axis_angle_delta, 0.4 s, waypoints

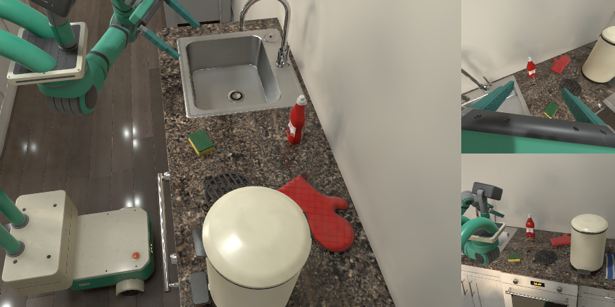R 425 92 1332, 69 -33 -64, -54 -82 -16, 128. Camera 392 -928 2085, 10 59 -80, 99 -17 1

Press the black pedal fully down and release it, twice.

position: 0.6 -2.2 0.5
